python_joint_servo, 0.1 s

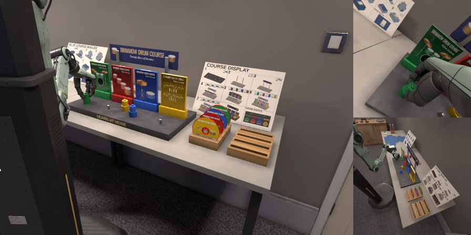R joints -13 -2 127 -24 -93 34, 521 31 74, 3 1 -100, 87 -49 2, 21, tips 20 34 149, 31 73 150, 8 74 149, -14 52 67. Torso joints 619. Base. Camera -652 -425 485, 91 -4 -41, -2 -100 4
arm.servo_j([-0.224, -0.034, 2.211, -0.416, -1.631, 0.597])
arm.gripper.move(0.021)
arm.move_thumb(0.020, 0.034, 0.149)
arm.move_index(0.031, 0.073, 0.150)
arm.move_middle(0.008, 0.074, 0.149)
arm.move_ring(-0.014, 0.052, 0.067)
torso.move(0.619)
base.move(0.000, 0.000, 0.000)

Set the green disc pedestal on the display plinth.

arm.servo_j([-0.223, -0.035, 2.211, -0.416, -1.630, 0.597])
arm.gripper.move(0.007)
arm.move_thumb(0.020, 0.033, 0.149)
arm.move_index(0.031, 0.072, 0.150)
arm.move_middle(0.008, 0.073, 0.149)
